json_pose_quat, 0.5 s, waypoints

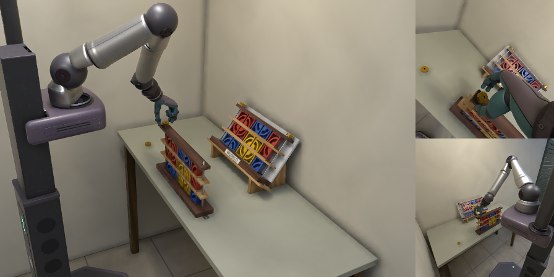R 452 72 229, 0 0 -100, 99 14 0, 42, tips 15 19 125, 24 76 126, 6 75 125, -10 40 66, -21 39 60. Base. Camera -317 -1326 960, 51 73 -45, 83 -56 4
{"arm": {"position": [0.452, 0.072, 0.229], "rotation": [0.000, 0.658, 0.753, -0.003], "gripper": 0.042, "thumb": [0.015, 0.019, 0.125], "index": [0.024, 0.076, 0.126], "middle": [0.006, 0.075, 0.125], "ring": [-0.010, 0.040, 0.066], "little": [-0.021, 0.039, 0.060]}, "base": [0.000, 0.000, 0.000]}

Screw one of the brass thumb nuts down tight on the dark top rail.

{"arm": {"position": [0.453, 0.071, 0.229], "rotation": [0.000, 0.111, 0.994, 0.000], "middle": [0.006, 0.075, 0.126], "little": [-0.021, 0.039, 0.059]}}
